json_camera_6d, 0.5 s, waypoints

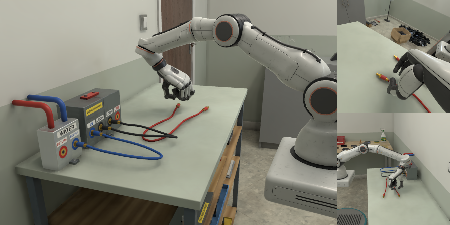R 43 -54 1392, 0 82 57, 98 10 -14, 9, tips 25 45 155, 25 89 157, 9 61 105, -14 57 94, -31 56 84. Base. Camera 442, -2 -95 -32
{"arm": {"position": [0.043, -0.054, 1.392], "rotation": [0.175, -0.566, 0.806, 0.985, 0.100, -0.144], "gripper": 0.009, "thumb": [0.025, 0.045, 0.155], "index": [0.025, 0.089, 0.157], "middle": [0.009, 0.061, 0.105], "ring": [-0.014, 0.057, 0.094], "little": [-0.031, 0.056, 0.084]}, "base": [0.000, 0.000, 0.000]}

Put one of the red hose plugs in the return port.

{"arm": {"position": [0.044, -0.028, 1.430], "rotation": [0.211, -0.568, 0.795, 0.977, 0.113, -0.179], "gripper": 0.009, "thumb": [0.024, 0.044, 0.155], "index": [0.025, 0.089, 0.156], "middle": [0.009, 0.061, 0.105], "ring": [-0.014, 0.057, 0.094], "little": [-0.030, 0.056, 0.084]}, "base": [0.000, 0.000, 0.000]}
